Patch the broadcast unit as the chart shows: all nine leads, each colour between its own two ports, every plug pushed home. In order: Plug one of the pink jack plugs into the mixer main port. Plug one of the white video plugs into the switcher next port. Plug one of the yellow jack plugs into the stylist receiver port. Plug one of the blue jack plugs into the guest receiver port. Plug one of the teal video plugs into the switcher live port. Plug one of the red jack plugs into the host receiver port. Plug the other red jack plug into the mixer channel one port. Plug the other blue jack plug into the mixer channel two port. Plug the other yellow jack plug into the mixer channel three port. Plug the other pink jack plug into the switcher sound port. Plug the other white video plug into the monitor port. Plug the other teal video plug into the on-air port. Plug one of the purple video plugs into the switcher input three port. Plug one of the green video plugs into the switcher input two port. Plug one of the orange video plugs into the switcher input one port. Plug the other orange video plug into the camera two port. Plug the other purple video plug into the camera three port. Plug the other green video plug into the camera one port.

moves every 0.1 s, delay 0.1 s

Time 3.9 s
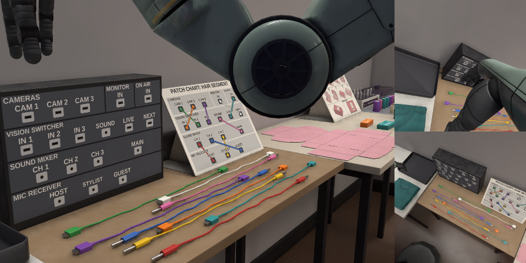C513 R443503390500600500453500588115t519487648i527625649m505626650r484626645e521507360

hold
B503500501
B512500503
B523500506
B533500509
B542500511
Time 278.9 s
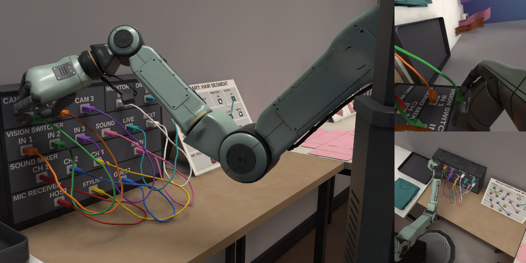C513 R410542467437566540439489421006t520537629i525572632m508554576r487552567e525553439

R497500503t501513494i502487493
R496501503t501515493i502486492
R496501503t501517492i502484491
R496501504t502519491i503482490
R495501504t502521490i504480489
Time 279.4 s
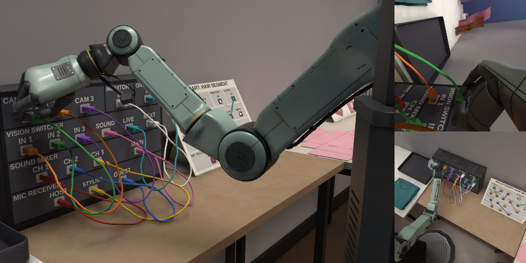C513 R410542468437566540439489421006t521537629i524572631m508554576r487552567e525552439

R494501505t502522489i504480488
R494502504
R494502505
R494501505
R494501505
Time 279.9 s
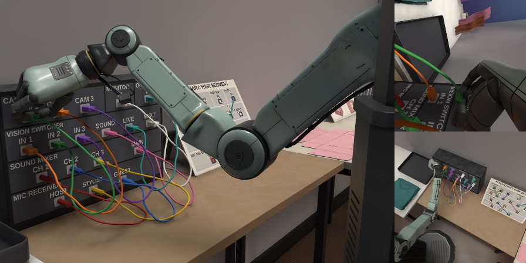C513 R409542468437566540439489421006t520537628i525571631m508554576r487552567e524551440

hold
hold
R497501502t501511496i501489495
R500500500t499500500i500499500
R500499500t500499500i500501500
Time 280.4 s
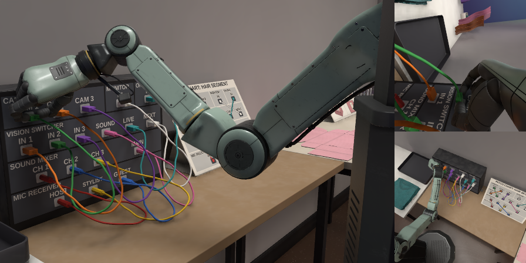C513 R409542468437566540439489422006t520537629i525571631m508554576r487552567e524552439

hold
R500500500t500499500i500501500
R501499499t500498500
R504493496t500494500i500505499m500500501r500500501
R508486493t501494500i499508499m500499506r500498505
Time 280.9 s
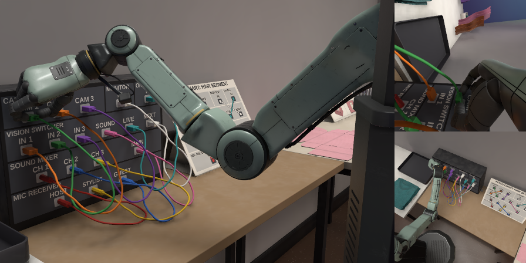C513 R409541468437566540439489421010t520534629i525574632m508554576r487552567e524552439

R514481489t501497500m500498509r500499506
R520480484501501499500t501500500i498503500m500498509r500499506
R528482477502503497500t501498500i499503500m500500507r500499506
R535485470503505496500t501494500i499506500m500501505r500498505
R540489467503505497500t500491504i499509501r500498504
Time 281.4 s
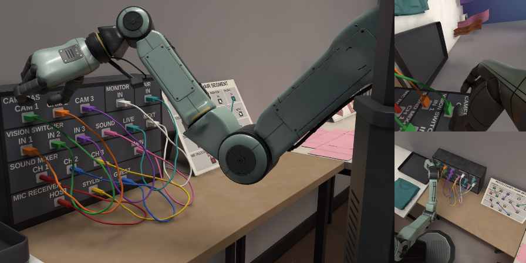C513 R418532461438567542437491423018t522530629i523581631m508552586r487550575e525554436

R542493467503505497500t497490509i498510506
R542496467503505496500t496493510i498506507
R539497468502504496500t498496505i498505507r500500501
R532497474501503497500t499499502
R524497481
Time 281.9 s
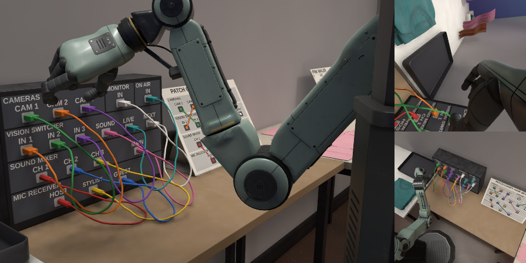C513 R441528443446567551431499428037t519517639i520594638m508553589r487548579e531561425

R513498490
Rt501500500
hold
hold
hold
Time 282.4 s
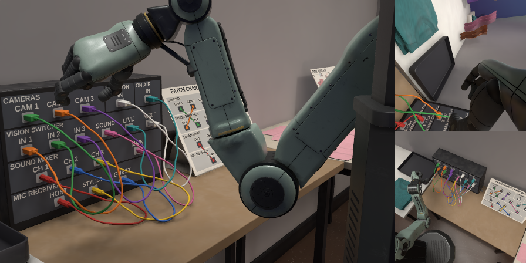C513 R448527438447567552430500429037t520517639i520595640m508553589r487548580e532562422

hold
hold
hold
hold
hold
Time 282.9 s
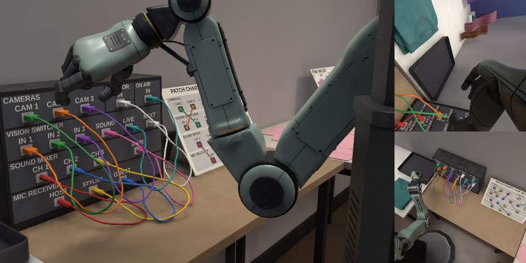C513 R448527438448567552430500429038t520517639i520595640m508553589r487548580e532562422

hold
hold
hold
hold
hold
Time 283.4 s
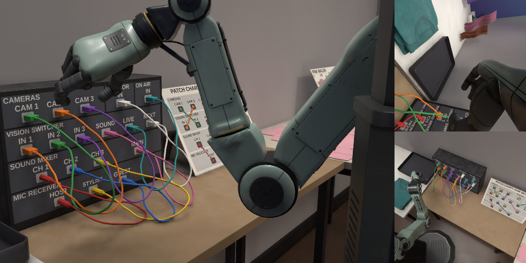C513 R448527438448567552430500429038t520517639i520595640m508553589r487548580e532562422

done
